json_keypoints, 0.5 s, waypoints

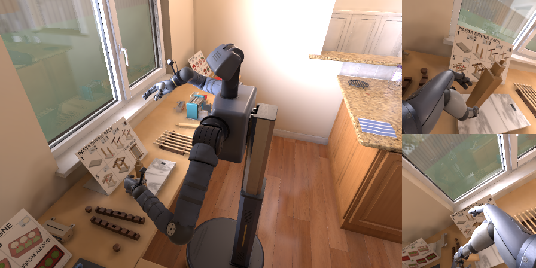R 469 -49 520, 30 83 -46, 86 -45 -24, 96, tips 15 -12 123, 23 106 124, 6 106 125, -10 40 66, -21 39 60. L 468 168 145, 12 -81 -57, -99 -13 -2, 53, tips 14 -12 124, 24 -81 126, 6 -81 126, -10 -41 64, -21 -39 59. Base. Camera -146 929 1059, 27 -78 -56, -94 -33 0
{"right": {"points": [432.4, -149.4, 575.3, 419.0, -23.5, 533.9, 518.9, -75.5, 506.0], "thumb": [15.0, -12.3, 123.0], "index": [23.3, 105.5, 124.3], "middle": [5.9, 106.3, 125.3], "ring": [-9.8, 40.2, 66.4], "little": [-21.2, 38.7, 59.6]}, "left": {"points": [454.1, 265.8, 213.5, 431.7, 163.5, 144.4, 504.5, 172.7, 146.1], "thumb": [14.5, -12.5, 124.2], "index": [24.0, -81.0, 125.7], "middle": [6.2, -80.7, 125.6], "ring": [-9.8, -41.0, 64.2], "little": [-21.2, -39.3, 58.9]}, "base": [0.0, 0.0, 0.000]}

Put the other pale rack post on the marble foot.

{"right": {"points": [432.1, -148.9, 575.5, 418.7, -23.0, 534.0, 518.6, -75.0, 506.1], "thumb": [14.9, -12.0, 123.1], "index": [22.6, 105.6, 124.3], "middle": [5.4, 106.3, 125.3], "ring": [-9.9, 39.9, 66.7], "little": [-20.7, 38.9, 60.0]}, "left": {"points": [448.9, 297.7, 244.4, 426.3, 195.4, 175.3, 499.0, 204.5, 177.0], "thumb": [14.5, -12.4, 124.2], "index": [24.0, -81.2, 125.7], "middle": [6.0, -80.2, 125.5], "ring": [-9.7, -39.8, 65.8], "little": [-21.2, -39.3, 59.9]}}
